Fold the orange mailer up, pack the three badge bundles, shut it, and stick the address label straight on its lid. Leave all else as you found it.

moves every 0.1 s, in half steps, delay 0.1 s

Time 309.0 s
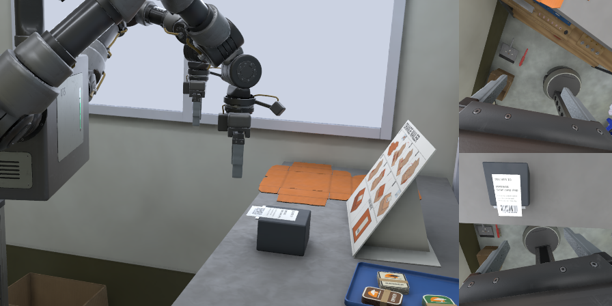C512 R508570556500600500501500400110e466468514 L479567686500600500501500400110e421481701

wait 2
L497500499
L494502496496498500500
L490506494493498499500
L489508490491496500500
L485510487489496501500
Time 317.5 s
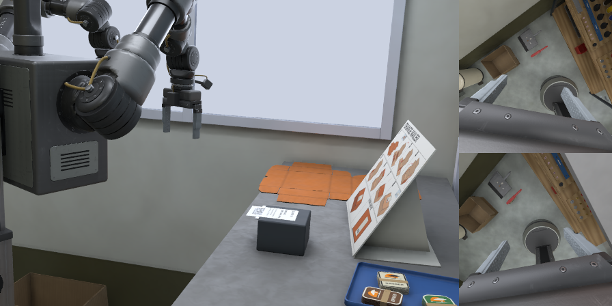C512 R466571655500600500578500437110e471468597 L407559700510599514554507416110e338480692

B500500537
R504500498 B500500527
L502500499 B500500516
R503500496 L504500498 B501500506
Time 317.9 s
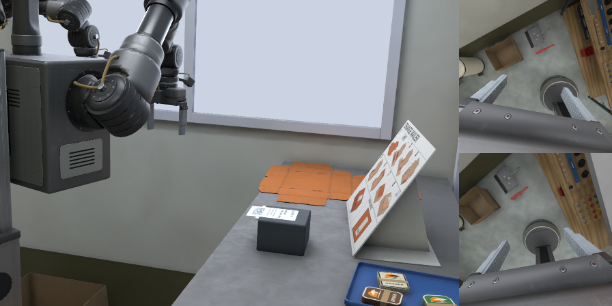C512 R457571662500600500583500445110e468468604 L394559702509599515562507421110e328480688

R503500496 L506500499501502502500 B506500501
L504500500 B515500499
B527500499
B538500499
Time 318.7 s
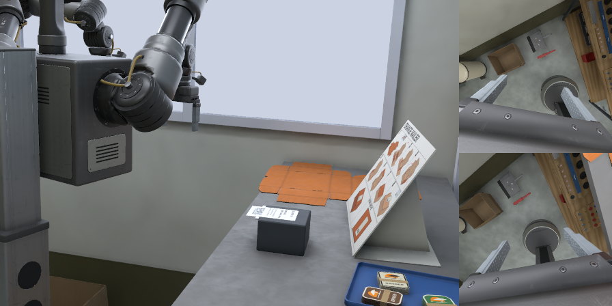C512 R470570683500600500584500446110e483468628 L407559722508598515562507422110e343480711

B569500500
B570500500
R501500502 B570500500
B567500499
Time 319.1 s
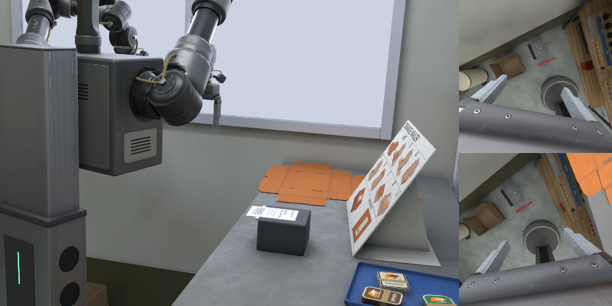C512 R485571708500600500584500446110e499468652 L422559747508599515562507422110e359480735

B563500500
B558500500
B550500500
B541500500
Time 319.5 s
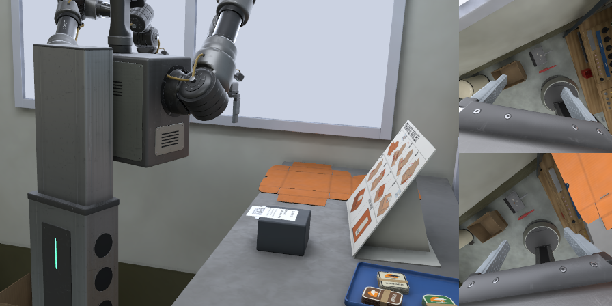C512 R500571729500600500584500446110e512468672 L437559768508599515562507422110e372480756

B532500500
B521500500
B510500499
B502500495
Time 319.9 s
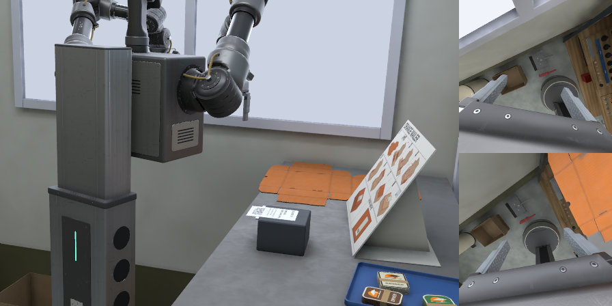C512 R506571740500600500584500446110e518468681 L443560779508599515562507422110e377480764

B499500485
B499500471
L504500500 B500500458
R507502501 B500500446
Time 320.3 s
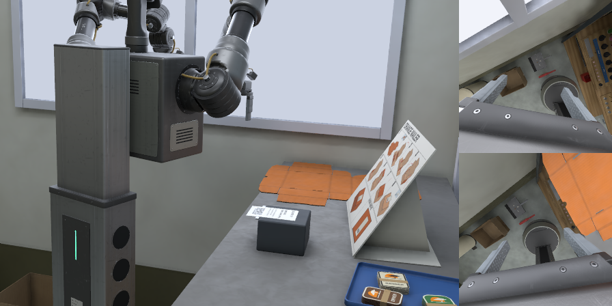C512 R509570736500600500582500442110e519468677 L448559777509598515558507419110e382480766

R506502499 L506500499 B500500437
B500500429
R499498494 L500498496 B500500423
B500500421
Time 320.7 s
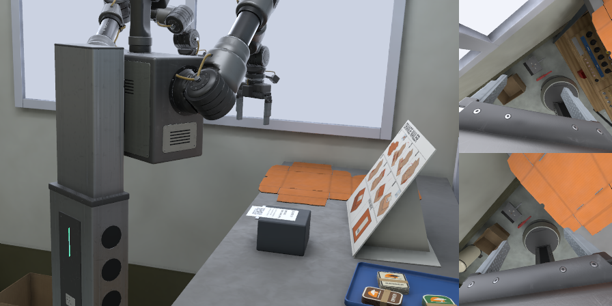C512 R526571721500600500570500429110e525468661 L473559772511599513543507410110e406479773

L502500499 B500500421
B500500423
B500500426
B500500434
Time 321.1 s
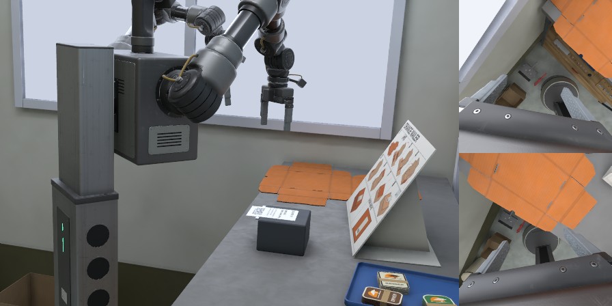C512 R543571697500600500552500415110e528468639 L503559759513599510522507403110e438479775

B500500443
R499500503 B500500453
L496500502 B500500465
L497500504 B500500478
